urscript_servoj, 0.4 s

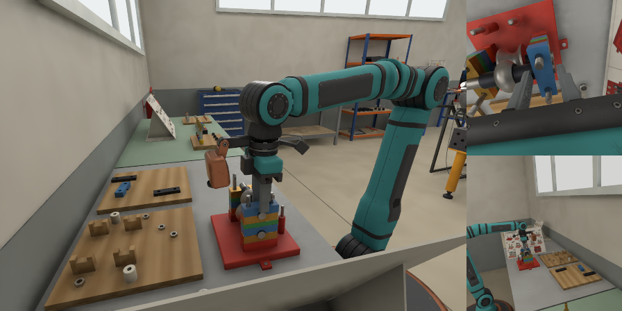R joints -13 -16 111 0 84 13, 488 98 994, 2 0 -100, 0 100 0, 38. Base. Camera 667 551 1282, -23 -91 -34, -97 25 -1
servoj([-0.2271, -0.2727, 1.9374, -0.0037, 1.4596, 0.2279])
rq_move(168)
set_base([0.000, 0.000, 0.0000])

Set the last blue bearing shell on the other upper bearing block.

servoj([-0.2174, -0.2708, 1.8729, -0.0052, 1.5149, 0.2094])
set_base([0.000, 0.000, 0.0002])
